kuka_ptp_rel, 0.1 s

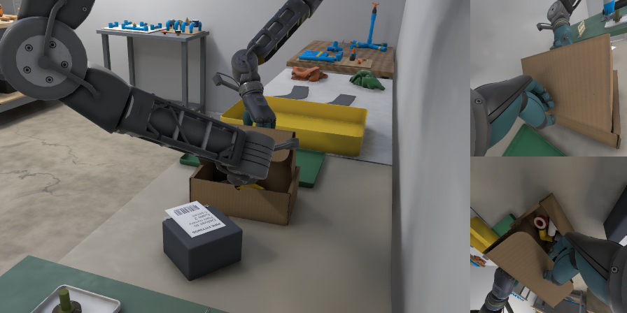R joints -15 25 -56 93 70 -63 72, 13 59 964, -67 74 12, -6 12 -99, 1, tips 12 35 123, 24 51 125, 6 51 125, -10 43 56. L joints -24 58 -87 106 -84 -54 120, -39 184 916, 4 -13 -99, -90 42 -9, 14, tips 15 -32 124, 24 -60 125, 6 -61 125, -10 -41 66. Torso joints 648. Base. Camera 492 -668 1330, -52 75 -40, 81 58 4

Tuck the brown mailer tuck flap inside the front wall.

R: PTP_REL {A1 -0.01, A2 0.29, A3 -0.56, A4 1.16, A5 -4.01, A6 -0.01, A7 3.94}
R: GRIP(2.1)
R: SET_thumb({thumb_x -1.1, thumb_y -5.3, thumb_z 1.2})
R: SET_index({index_x 0.6, index_y 3.2, index_z 0.4})
R: SET_middle({middle_x 0.1, middle_y 3.0, middle_z 1.0})
L: PTP_REL {A1 0.00, A2 -0.26, A3 0.03, A4 -0.17, A5 0.03, A6 -0.03, A7 -0.07}
L: GRIP(16.1)
